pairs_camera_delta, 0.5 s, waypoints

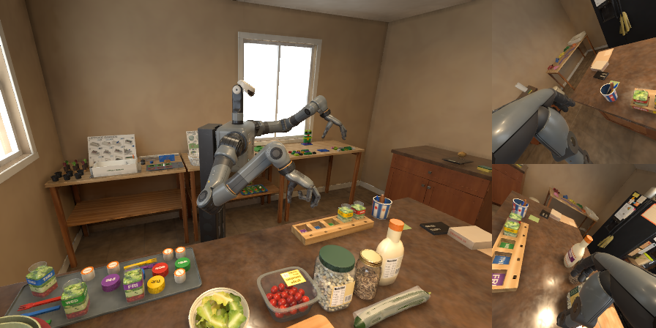R 212 143 907, 0 94 34, 96 9 -26, 68, tips 17 4 124, 27 89 125, 6 89 124, -13 40 67. L 524 -162 1420, -1 95 32, -98 -7 18, 96, tips 17 13 122, 29 -106 123, 6 -107 125, -18 -107 121. Base. Camera 701, 1 -95 -32

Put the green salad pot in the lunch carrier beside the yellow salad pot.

R: position x=-156 y=+4 z=-95 rotation rx=-0.4 ry=+29.7 rz=+10.6 grip=+1 thumb thumb_x=+0 thumb_y=+0 thumb_z=-1 index index_x=+0 index_y=+0 index_z=+0 middle middle_x=+0 middle_y=+0 middle_z=+0 ring ring_x=+0 ring_y=+0 ring_z=+0 | L: position x=+0 y=+0 z=+0 | base forward=+0 left=+0 turn_left=+0.0
